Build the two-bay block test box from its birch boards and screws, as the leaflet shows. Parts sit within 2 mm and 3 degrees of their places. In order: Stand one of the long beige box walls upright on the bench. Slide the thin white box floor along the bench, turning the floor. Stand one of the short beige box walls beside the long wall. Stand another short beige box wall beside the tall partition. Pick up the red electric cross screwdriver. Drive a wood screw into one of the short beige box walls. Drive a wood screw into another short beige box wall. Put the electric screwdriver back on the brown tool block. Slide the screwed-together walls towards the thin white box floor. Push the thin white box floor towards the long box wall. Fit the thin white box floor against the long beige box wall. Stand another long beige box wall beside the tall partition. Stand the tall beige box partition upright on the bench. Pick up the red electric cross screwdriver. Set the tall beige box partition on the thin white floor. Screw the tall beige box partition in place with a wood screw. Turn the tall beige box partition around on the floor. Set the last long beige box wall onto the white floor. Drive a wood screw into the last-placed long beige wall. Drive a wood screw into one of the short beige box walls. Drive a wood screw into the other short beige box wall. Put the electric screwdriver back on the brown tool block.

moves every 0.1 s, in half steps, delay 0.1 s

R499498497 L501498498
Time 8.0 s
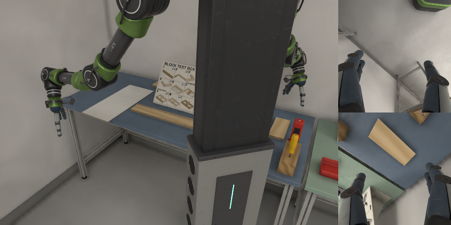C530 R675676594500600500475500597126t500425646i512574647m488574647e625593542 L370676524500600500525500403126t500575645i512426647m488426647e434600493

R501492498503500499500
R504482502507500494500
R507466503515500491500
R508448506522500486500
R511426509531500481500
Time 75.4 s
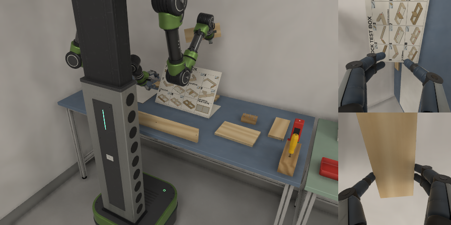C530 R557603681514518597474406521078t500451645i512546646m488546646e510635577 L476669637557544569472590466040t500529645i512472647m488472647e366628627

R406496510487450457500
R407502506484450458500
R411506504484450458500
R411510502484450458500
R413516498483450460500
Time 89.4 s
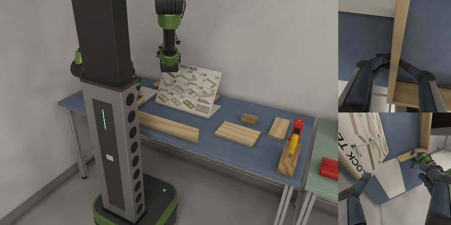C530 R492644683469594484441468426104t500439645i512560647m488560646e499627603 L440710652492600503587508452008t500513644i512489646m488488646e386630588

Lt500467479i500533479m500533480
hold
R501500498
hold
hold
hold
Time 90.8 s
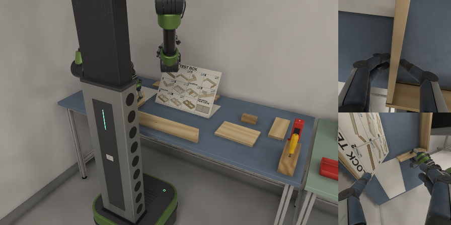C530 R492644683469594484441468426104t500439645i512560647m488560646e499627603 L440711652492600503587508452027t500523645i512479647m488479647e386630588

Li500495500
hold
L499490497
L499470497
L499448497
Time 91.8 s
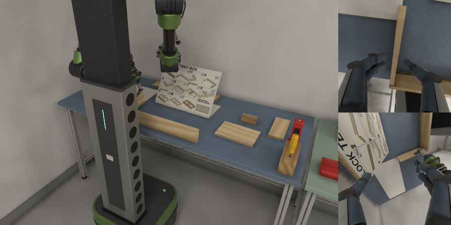C530 R492644682469594484441468426104t500439645i512560647m488560646e499627603 L440694652492600503587508452036t500527645i512474647m488474646e385629586

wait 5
L501500498
hold
hold
L501516498
L498532499501502498500
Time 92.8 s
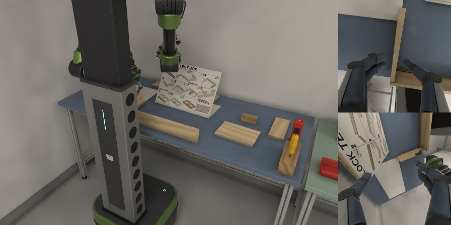C530 R492644683469594484441468426104t500439645i512560647m488560646e499627603 L440694652492600503587509452036t500527645i512474647m488474646e385629586

L498550499503502497500
L498560499503502497500
L501562498503502497500
L501558498503502497500
L501546498
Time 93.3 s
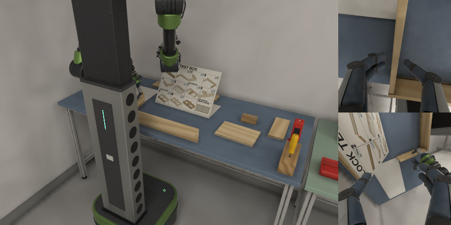C530 R492644683469594484441468426104t500439645i512560647m488560646e499627603 L440706652494600504587508451036t500527645i512474647m488474646e385630586

L499532497
L501516498
hold
hold
L499500497t500496500i500504500m500504500
Lt500495500i500505500m500505500
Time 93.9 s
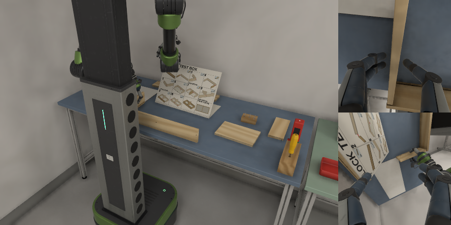C530 R492644683469594484441468426104t500439645i512560647m488560646e499627603 L440710652494600505587508451036t500527645i512474647m488474646e386630587

Li500505500
Lt500495500i500505500m500505500
Lt500495500i500505500m500505500
Lt500495500i500505500m500505500
Lt500495500i500505500m500505500
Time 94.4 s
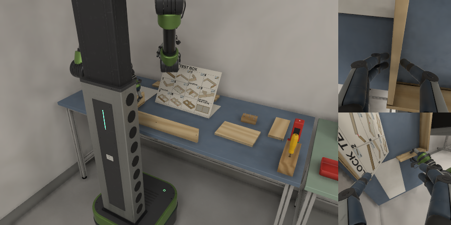C530 R492644683469594484441468426104t500439645i512560647m488560646e499627603 L440710652494600505587508451020t500519645i512482647m488482647e386630587

Lt500495500i500505500m500505500
Lt500495500i500505500m500505500
Lt500501500i500505500m500505500
Lt500485493i500511495m500511495
Lt500470482i500522488m500522488
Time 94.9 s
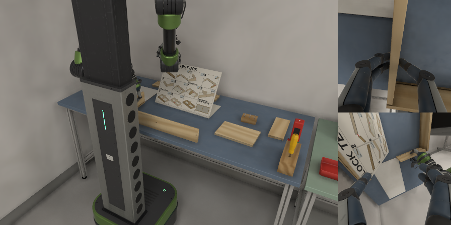C530 R492644683469594484441468426104t500439645i512560647m488560646e499627603 L440710652494600505587508451012t500516646i512487647m488487647e386630587

Lt500460471i500530482m500530482
L499496497t500463474
L498496495
L497496492t500465476
L495496491
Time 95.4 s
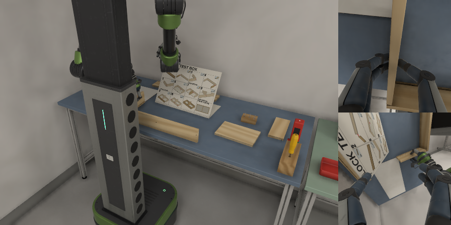C530 R492644683469594484441468426104t500439645i512560647m488560646e499627603 L440710652494600505587508451008t500512643i512488646m488487646e385630586

L492496490498498499500
L490496489
L490498489498496499500
L490500489497496501500
L492500490
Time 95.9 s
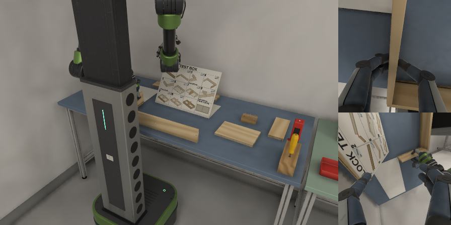C530 R492644683469594484441468426104t500439645i512560647m488560646e499627603 L438710650495600504588507452008t500512643i512488646m488487646e385629584

L493502490
L494502493500498500500
L495502496
L499502497500498500500
L500502500t500472484i500524488m500524488
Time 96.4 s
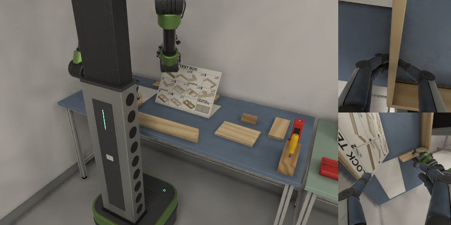C530 R492644683469594484441468426104t500439645i512560647m488560646e499627603 L437711649494600503588507453008t500512643i512488646m488487646e385628583

Lt500490496i500509497m500509497
Lt500501500i500499500m500499500
Lt500502500i500498500m500498500
Lt500502500i500497500m500497500
Lt500503500i500497500m500496500
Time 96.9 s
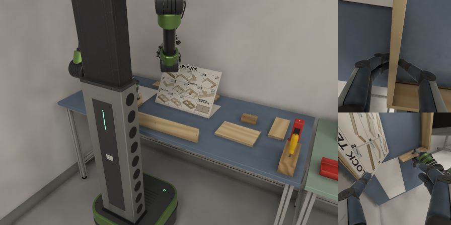C530 R492644683469594484441468426104t500439645i512560647m488560646e499627603 L437711649494600503588507454013t500516644i512485647m488485646e385628583

Lt500512501i500489500m500490500
Li500490500
Lm500493500
Lt500502500
L499496497
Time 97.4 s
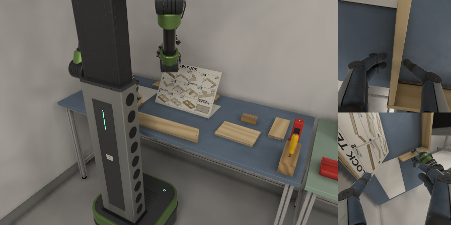C530 R492644683469594484441468426104t500439645i512560647m488560646e499627603 L437711649494600503588507454035t500527645i512475647m488475646e385628583

L499480497
L501460498
L501436498
L501422498
L499424497
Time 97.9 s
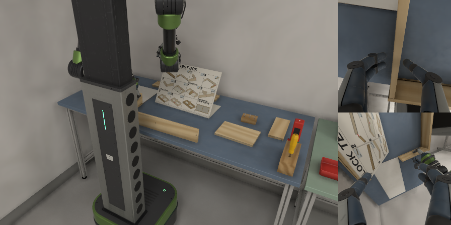C530 R492644683469594484441468426104t500439645i512560647m488560646e499627603 L437704649494600503588507454036t500527645i512474647m488474646e384627581

L499436497
L501458498
hold
hold
hold
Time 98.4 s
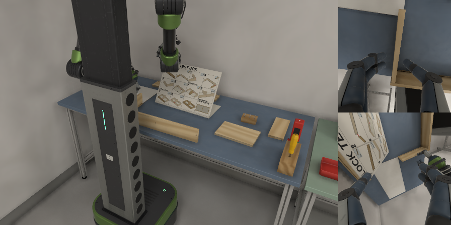C530 R492644683469594484441468426104t500439645i512560647m488560646e499627603 L437693649494600503588507454036t500527645i512474647m488474646e384627580

hold
B499497500
B497488500
B495476500
B492464499
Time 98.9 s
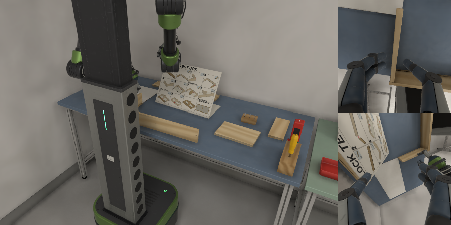C530 R494644680470594484440468426104t500439645i512560647m488560646e503627599 L440694647495600503589506454036t500527645i512474647m488474646e387627577

B489454499
B487446499
B486440499
B486438499
B486439499
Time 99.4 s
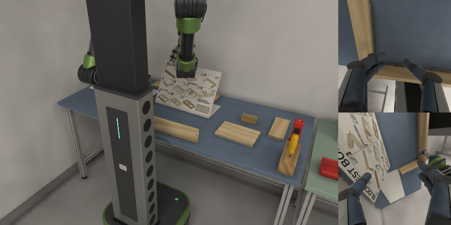C530 R518644658469594484440468427104t500439645i512560647m488560646e525627578 L463693625494600503588507453036t500527645i512474647m488474646e410627556

B486443499
B488449499
B490457499
L496500500 B492467499
B495479500
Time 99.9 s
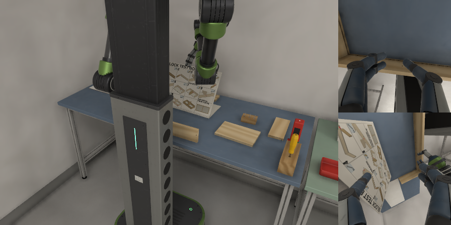C530 R539644639468594485440468427104t500439645i512560647m488560646e545627560 L484693607494600503588507453036t500527645i512474647m488474646e429627539

B498491500
hold
hold
hold
hold
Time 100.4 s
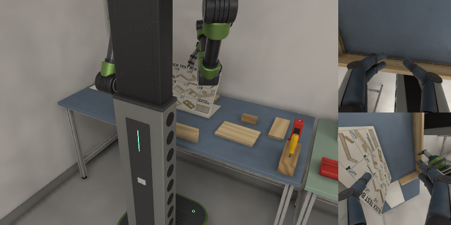C530 R539644639469594484440468427104t500439645i512560647m488560646e546627559 L484693606494600503588506453036t500527645i512474647m488474646e431627537

hold
hold
hold
hold
hold
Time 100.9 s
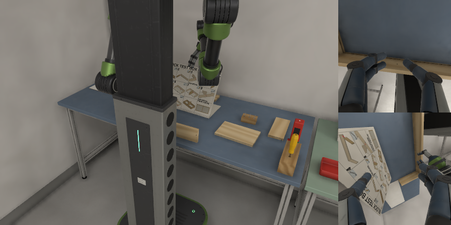C530 R540644638469594484440468427104t500439645i512560647m488560646e546627559 L485693605494600503588507453036t500527645i512474647m488474646e431627537

R516508490501506498500 L512486503499500497500t500502500i500498500m500498500
R536516479499512497500 L526468505498500495500
R562530464498520495500 L548446511495502491500
R583540456499526493500 L563430515492502488500
R598552448498532490500 L577416519491502485500
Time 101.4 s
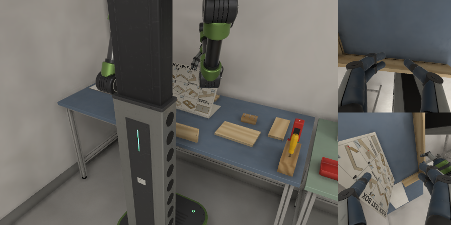C530 R548649634470594487432469433104t500439645i512560647m488560646e549630553 L491686607499600500588501452039t500529645i512472647m488472647e432629542

R609556444498536490500 L586404523490502482500
R615558440499540488500 L590400525491502481500
R616560438497540488500 L590396525489502480500
R616560438497540488500 L590398523489502482500
R617560439497538488500 L590398523489502482500
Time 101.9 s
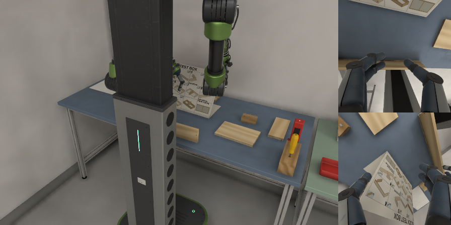C530 R573661622474596493414474456105t500439645i512560647m488560646e552634540 L511664613512599493587486452040t500529645i512472647m488472647e440635558

R617560439497538488500 L584406523490502482500
R616560438497540488500 L576414521492502483500
R616560438498540486500 L561430516493502486500
R616560438498540486500 L545446512494502489500
R615560440497538488500 L526468505
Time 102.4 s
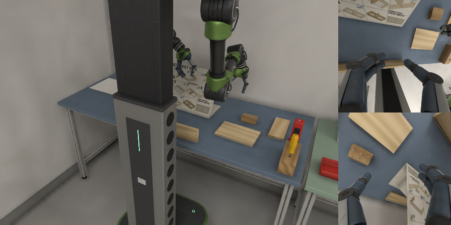C530 R599675609481598498403481484105t500439645i512560647m488560646e554635533 L527647617523597487584474452040t500529645i512472647m488472647e451636573

R615560440497538488500 L513484501
R615560440497540488500
R617558441498540486500
R616558443498540486500
R616560443498538486500
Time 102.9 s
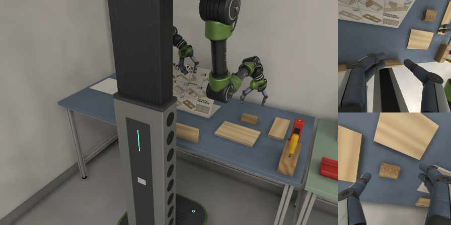C530 R625688597489599500402489514105t500439645i512560647m488560646e559635533 L529645618524596486583472452040t500529645i512472647m488472647e452636575

R617560441497538488500
R616558443497538488500
R609554444499538488500
R599550450499534488500
R580540459498528490500
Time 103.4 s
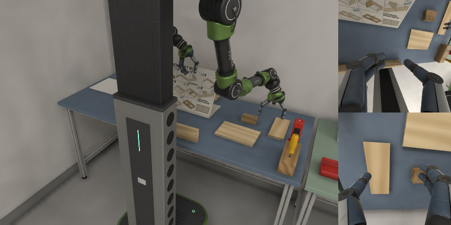C530 R649701585496600501409496541105t500439645i512560647m488560646e569632537 L529645618524596486583472452040t500529645i512472647m488472647e452636575

R560530470498520490500
R534516483499512493500
R515506491
hold
hold
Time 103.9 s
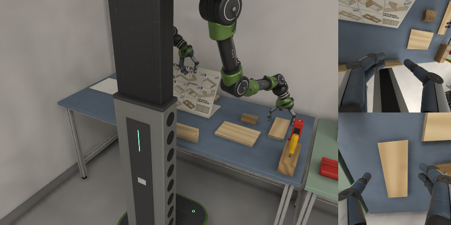C530 R658705581500600500413500550105t500439645i512560647m488560646e574630539 L529645618524596486583472452040t500529645i512472647m488472647e452636575

R498498499500500500500
hold
hold
hold
R497496501 L496498500
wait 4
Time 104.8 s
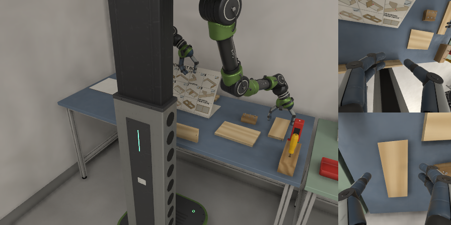C530 R657705581500600500413500550105t500439645i512560647m488560646e575630539 L528645618524596486583472452040t500529645i512472647m488472647e452636575

R498514499
R498530499
R499548497
R499556497
R499558497
R496556498
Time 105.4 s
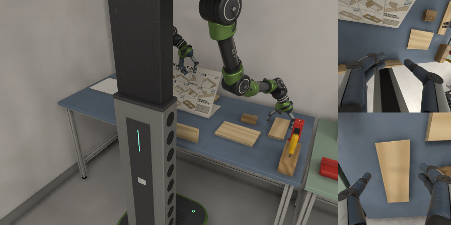C530 R658714581500600500413500550105t500439645i512560647m488560646e578628541 L528645618524596486583472452040t500529645i512472647m488472647e452636575

R496546498
R496532498
R498520499
R498512499
hold
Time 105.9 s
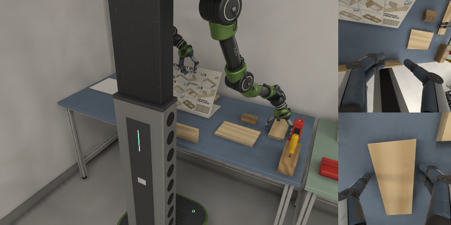C530 R657722581500600500413500550105t500439645i512560647m488560646e581626544 L528645618524596486583472452040t500529645i512472647m488472647e452636575

hold
hold
Rt500504500i500496500m500495500
Rt500505500
Rt500505500i500496500m500495500
Rt500505500i500496500m500494500
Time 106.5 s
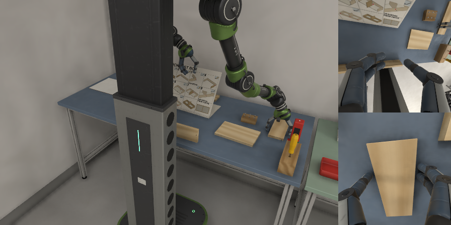C530 R657723581500600500413500550096t500443645i512557647m488556646e581626544 L528645618524596486583472452040t500529645i512472647m488472647e452636575

Rt500505500i500495500m500494500
Rt500505500i500495500m500494500
Rt500505500i500495500m500494500
Rt500505500i500495500m500494500
Rt500501500i500495500m500500501
Ri500495500m500501500
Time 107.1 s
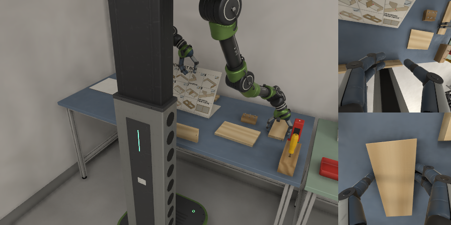C530 R657723581500600500413500549083t500449645i512549647m488550647e581626544 L528645618524596486583472452040t500529645i512472647m488472647e452636575

Rt500509500i500494500m500493500
Rt500528497i500481499m500478498
Rt500544489i500467495m500466495
Rt500547486i500462493m500461493
R498496499t500547485i500460492m500459492
R498486499
R498474499
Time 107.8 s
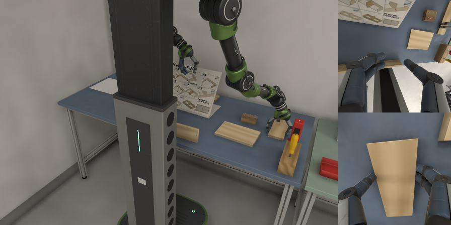C530 R657723581500600500413500550078t500454645i512549646m488549646e581626544 L529645618524596486583473452040t500529645i512472647m488472647e452636575

R498456499t500546486
R498442499
R498432499
R498430499
R498440499
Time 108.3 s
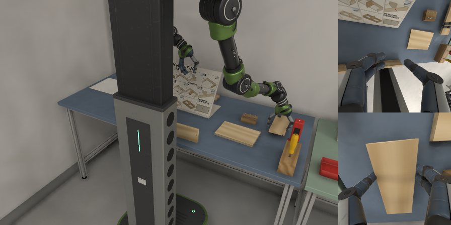C530 R658713581500600500413500550078t500454645i512549646m488549646e576629540 L528645618524596486583473452040t500529645i512472647m488472647e452636575

R498454499
R498472499
hold
hold
hold
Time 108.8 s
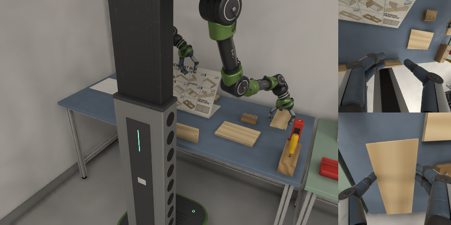C530 R658706581500600500413500549078t500454645i512549646m488549646e575630539 L529645618524596486583473452040t500529645i512472647m488472647e452636575

R484484502504502502500 L499514497
R465470504508502506500 L502526495
R439456508516502509500 L506538492
R416448511522500514500 L508540493
R393446513527500519500 L508542493
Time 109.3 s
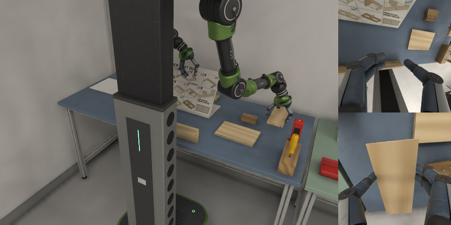C530 R649700582495600507414492550078t500454645i512549646m488549646e568633535 L530651617524596486583473452040t500529645i512472647m488472647e450636573

R377448515530500522500 L507538494
R367452517530500527500 L504526495
R362456519529500528500
R361460521528500530500 L499504497
R359462520529500533500
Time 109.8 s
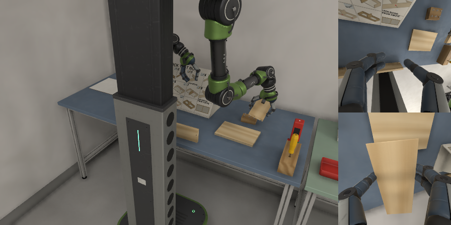C530 R621690586478594528418467546078t500454645i512549646m488549646e553636523 L531656616524596486583473452040t500529645i512472647m488472647e449636571

R359464520529500533500
R360466518526500534500
R358468519524498535500
R359470520523498537500
R359474522522496538500
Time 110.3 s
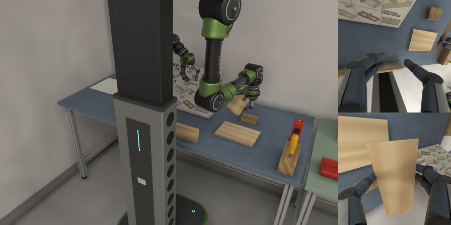C530 R590683591456579543429440537078t500454645i512549646m488549646e541636513 L531656616524596486583472452040t500529645i512472647m488472647e449636571

R359476520522496538500
R357478521519496539500
R357480521519496541500
R357482521517494540500
R359488520514492541500
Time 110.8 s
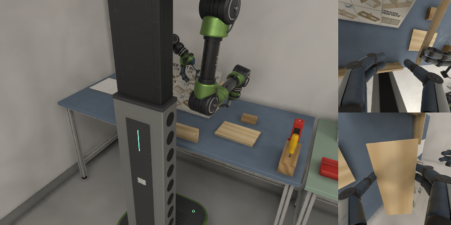C530 R559678596435557551448418525078t500454645i512549646m488549646e535634502 L531656616524596486583472452040t500529645i512472647m488472647e449636571

R368496520513492539500
R383506517510494535500
R406512515509496528500
R431516508505496522500
R459514503
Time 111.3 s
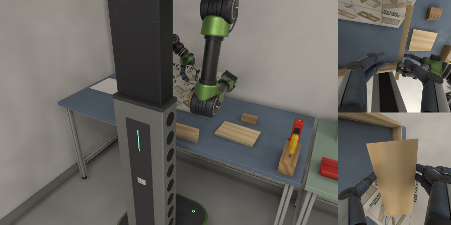C530 R535678600422536551468407517078t500454645i512549646m488549646e536633497 L531656616524596486583472452040t500529645i512472647m488472647e449636571

hold
hold
R498500499502500501500
hold
hold
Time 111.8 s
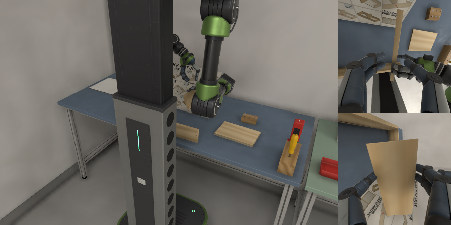C530 R533679600420533551471406517078t500454645i512549646m488549646e537634497 L531656616524596486583472452040t500529645i512472647m488472647e449636571

L502512496
L507526494500502500500
L510540492
L513548491501504498500
L514554489
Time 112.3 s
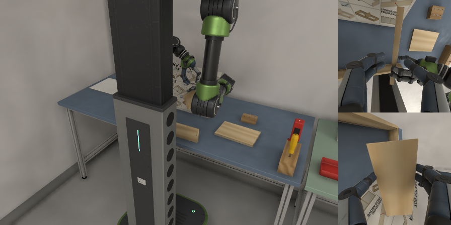C530 R533679600420533551471406516078t500454645i512549646m488549646e537634497 L533662616524596486582472451040t500529645i512472647m488472647e449636571

L514556489
L513550491
L510540492
L508528493
L504520495
